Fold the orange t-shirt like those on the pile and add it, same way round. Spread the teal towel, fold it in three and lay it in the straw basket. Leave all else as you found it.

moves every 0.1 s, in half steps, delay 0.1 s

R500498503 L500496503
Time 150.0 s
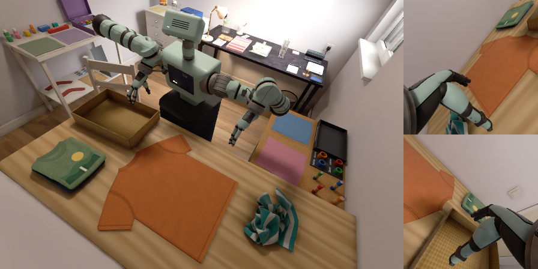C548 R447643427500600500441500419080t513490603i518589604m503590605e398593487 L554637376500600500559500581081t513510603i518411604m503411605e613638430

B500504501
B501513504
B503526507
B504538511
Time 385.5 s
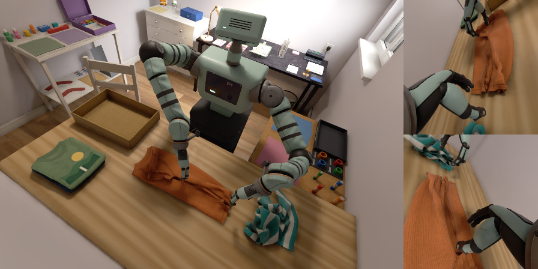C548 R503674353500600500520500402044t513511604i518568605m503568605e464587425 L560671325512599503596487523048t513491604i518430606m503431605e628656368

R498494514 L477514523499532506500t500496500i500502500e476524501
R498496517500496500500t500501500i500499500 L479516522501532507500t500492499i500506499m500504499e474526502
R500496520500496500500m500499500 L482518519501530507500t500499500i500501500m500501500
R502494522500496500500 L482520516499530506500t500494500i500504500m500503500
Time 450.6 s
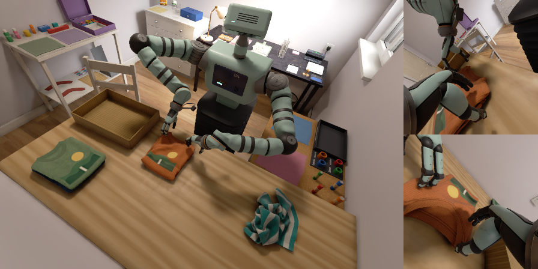C548 R481685415494599490448489415054t512506605i518573605m503573605e442603470 L515686392492599507581510443054t512494604i518428605m503427605e608645377

R501530502498500501500 L500526503
R502528503e502520486 L500522503
R501520504 L501518502
R501512502 L503512500
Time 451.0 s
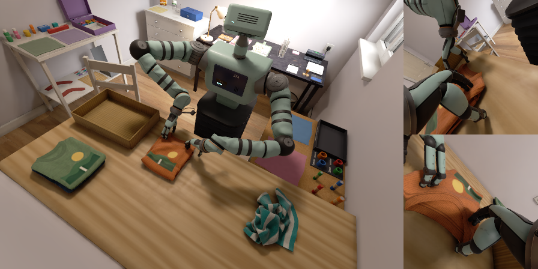C548 R481692416494599490448488415054t512506605i518573605m503573605e442608467 L514692392492599506581510442054t512494604i518427605m503427605e608649378

R501506502 L501504502
L502500503500500500500
Ri499499500 L501500502
hold
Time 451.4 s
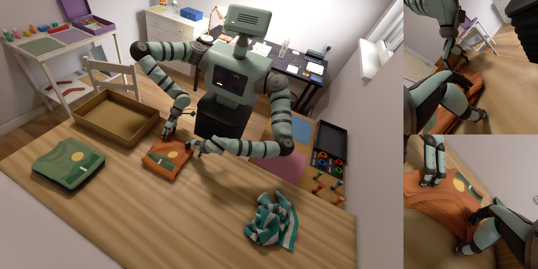C548 R481692416493599489448487415055t512506605i518573605m503574605e442608467 L514692392491599506581511442054t512494604i518427605m503427605e608649378

Rm501499500 L501500502m501500501
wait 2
R500500500i500499500 L500500503500500500500t500498500i500501500
R499500498500500500500t501506500i500496500m500498500 L500500503501500502500t501493500i500504500m500502500
R499500498498500501500t501514499i500491500m500495500 L498500504t501485499i500509500m500504500
Rt501516499i500490500m500495500 L498500504501500502500t501484499i500510500m500505500
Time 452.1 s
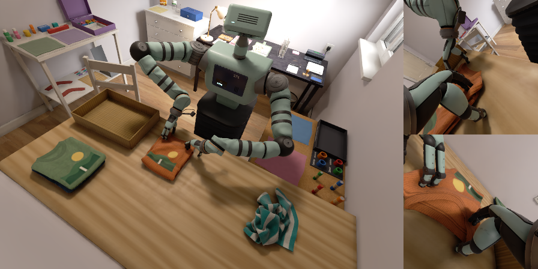C548 R481692415493599489448487415051t513508605i517571605m504572605e442609467 L514692392490599507581512442050t513491604i518429605m504428605e608650378

R500500500t501521496i500485498m500491499 L498500504t501479496i500515498m500509499
R500500500497500500500t501521495i500483497m500489499 L498500504501500502500i500513498m500509499
R500500500t501515496m500489499 Lt499508501i500498500m500503500
R500500500t500505499i500493499 L500500503501500502500t499512503i500495501m500502501
